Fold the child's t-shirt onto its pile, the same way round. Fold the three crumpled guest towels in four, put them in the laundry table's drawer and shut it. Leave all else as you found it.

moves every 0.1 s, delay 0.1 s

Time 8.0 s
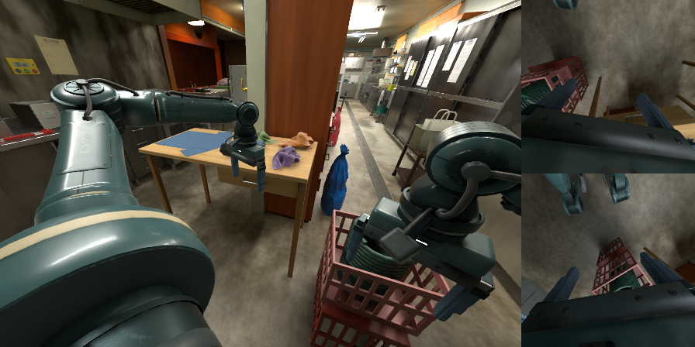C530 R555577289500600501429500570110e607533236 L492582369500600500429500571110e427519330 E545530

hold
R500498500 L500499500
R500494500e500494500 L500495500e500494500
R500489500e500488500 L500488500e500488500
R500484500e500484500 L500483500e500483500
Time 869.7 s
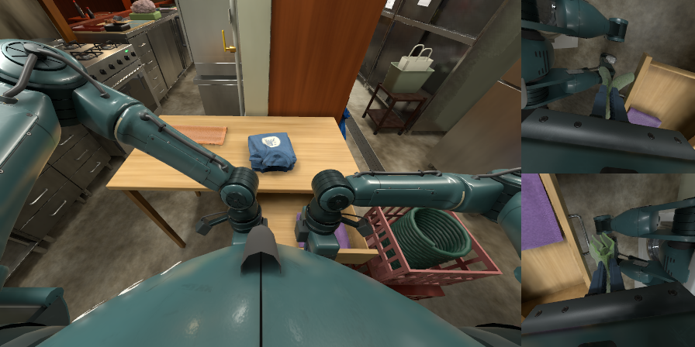C549 R532622279494596472503473404008e610566288 L497621279507596473501527596008e430530308 E500549

hold
hold
hold
hold
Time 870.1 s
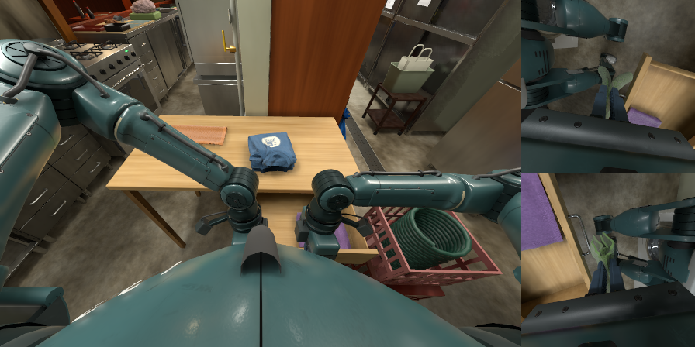C549 R531622279494596472503472404008e610566288 L497621279507596473501527596008e430530308 E500549

hold
hold
hold
hold
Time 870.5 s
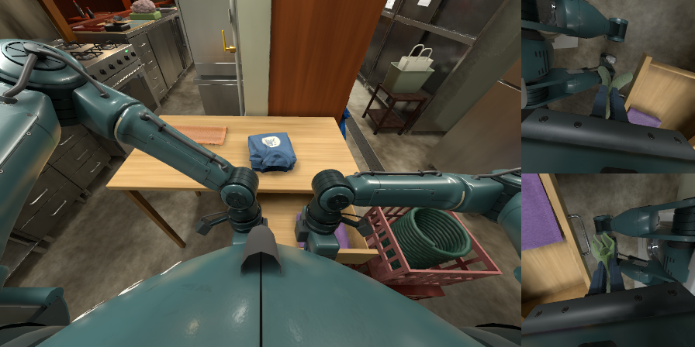C549 R531622279494596472503473404008e610566288 L497620280507596473501527596008e430530308 E500549

hold
hold
hold
hold
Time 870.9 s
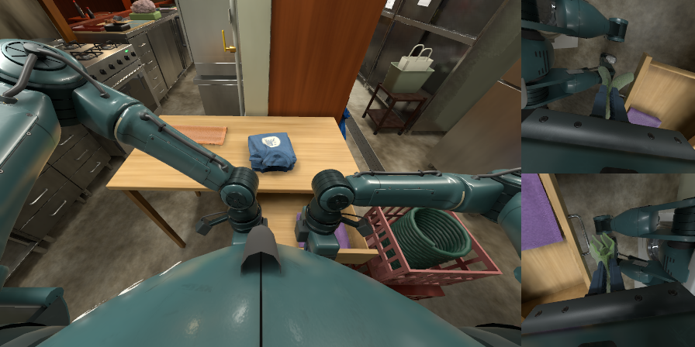C549 R531622279494596472503473404008e610566288 L497621280507596473501527596008e430530308 E500549

hold
hold
hold
hold
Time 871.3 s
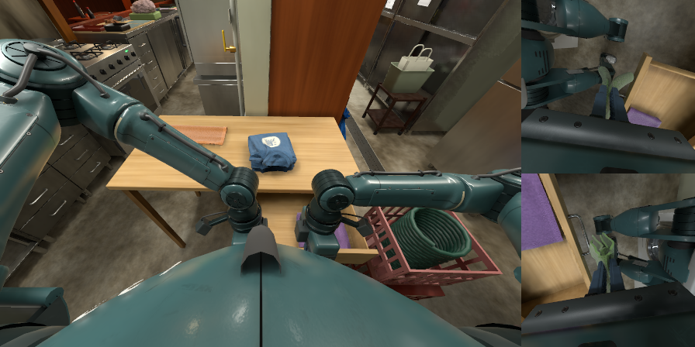C549 R531622279494596472503473404008e610566288 L497621280507596473501527596008e430530308 E500549

L500500500499501500500
hold
hold
hold
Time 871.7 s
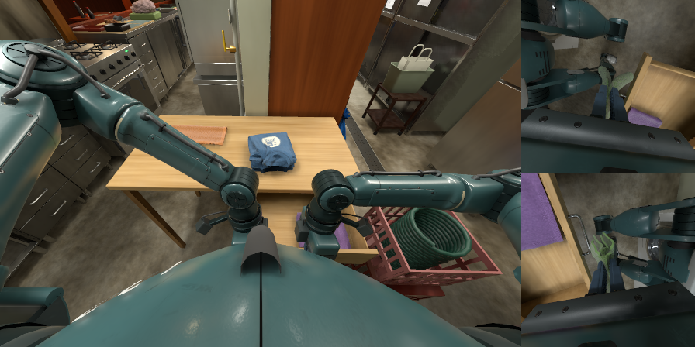C549 R531622279494596472503472404008e610566288 L497621280507596472501528596008e430530308 E500549

hold
hold
R500505500500500500500 L499505501501500500500
R500510501501500500500 L499510502
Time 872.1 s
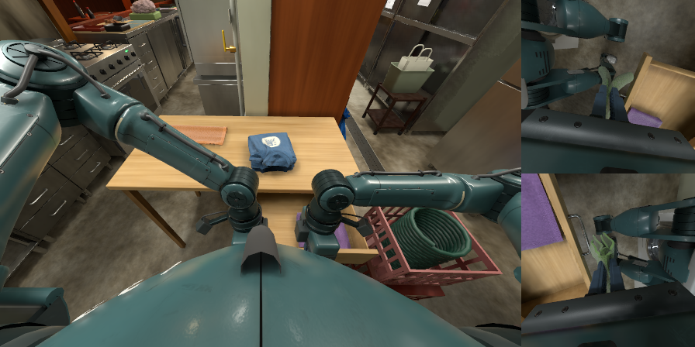C549 R531623279493596473503473404008e610567288 L497621280507596473501527596008e431530308 E500549

R500513503502500500500 L500512502502500500500
R500513504502501500500 L500513504e506501502
R500512505502501500500 L499512505502500500500e506502501
R501510507 L499511507502500500500
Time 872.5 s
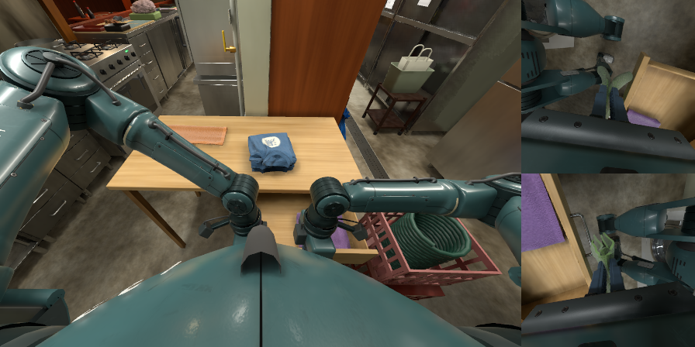C549 R531628281493597476502476403008e609569287 L497627281507597476501524597008e433532309 E500549

R500509509501500500500 L499509510
R500508513 L500508514501500501500
R500507517 L500507516
R500506519501500500500 L500507519
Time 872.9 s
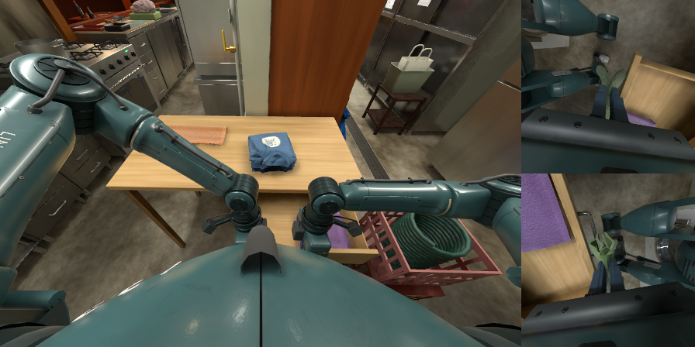C549 R531632287493597477502477403008e609570287 L497631287506597478501522597008e433534309 E500549

R500507520 L500507521501500500500
R500508521 L500508520
R501509520e495498505 L500509520
R500511519 L500511519
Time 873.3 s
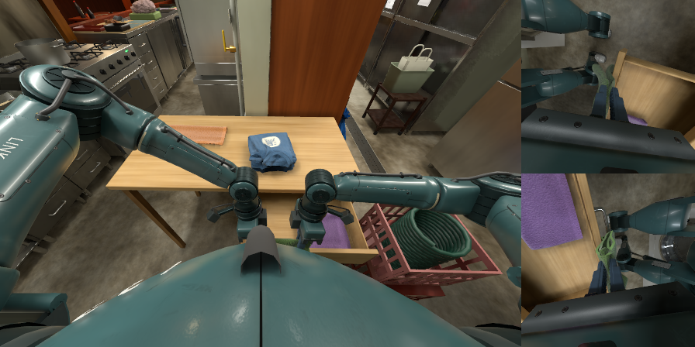C549 R531635296493597478502478403008e607570289 L497634296506597478501522598008e432538309 E500549

R500512518 L500513518
R500513517 L500514517
R500514517 L500515517e504509501
R500515517 L500515518
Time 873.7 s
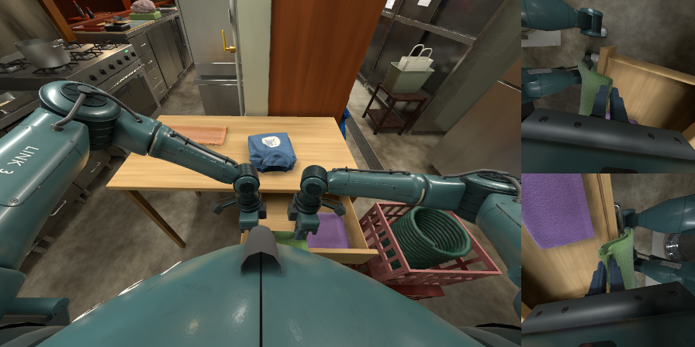C549 R531641303493597478502478403008e604571290 L497640304506597478501522598008e433542310 E500549

R500515518501500500500 L500514518501500500500
R500514519502500500500 L500514519
R500514519504500500500 L500514519504500500500
R500513520506501500500 L500513520506499500500
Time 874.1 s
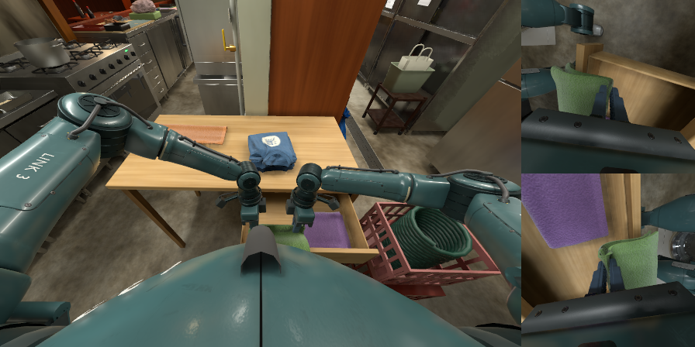C549 R531647312493598480502480402008e601573292 L497646312506598481501519598008e435547310 E500549

R500512521506501500500e494500502 L500513520506499500500e499514498
R500512520506500500500 L500513520506500500500
R500513518507500500500 L500513519507500500500
R500513516507501500500 L501512517507500500500
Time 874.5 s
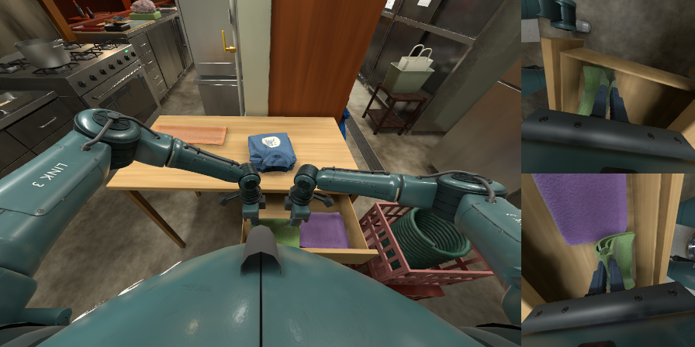C549 R532653320493599489501489401008e598575292 L497653321506599490501510599008e436553309 E500549

R500511514507501500500 L500511514507499500500
R500510512508500500500 L500511511508499499500e500507499
R500509510508500500500 L500510510508500500500e498508498
R500509509508501500497 L500509510508500500500e499509498
